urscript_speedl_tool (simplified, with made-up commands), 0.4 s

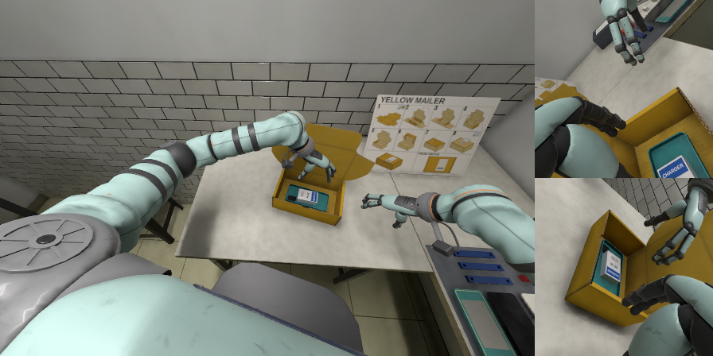R 311 469 217, 8 99 8, -72 0 70, 77, tips 13 -4 104, 18 85 105, 3 86 105. L 144 458 341, 0 100 -4, -100 1 7, 81, tips 12 8 104, 18 -85 105, 3 -86 105. Base. Head 18 51. Camera 1460, -1 80 60, 100 2 0

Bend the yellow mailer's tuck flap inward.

right: speedl(in_tool([0.023, 0.212, 0.073, -0.27, -0.70, -0.94]), a=5)
right: rq_move(131)
right: set_thumb([0.000, 0.040, 0.001])
right: set_index([0.000, -0.037, 0.001])
right: set_middle([0.000, -0.039, 0.000])
left: speedl(in_tool([0.019, 0.003, -0.205, 0.17, 0.23, -1.06]), a=5)
left: rq_move(95)
left: set_thumb([-0.001, -0.013, 0.000])
left: set_index([0.000, 0.035, 0.001])
left: set_middle([0.000, 0.039, 0.000])
set_base([0.000, 0.000, 0.000])
set_head([0.00, 0.00])
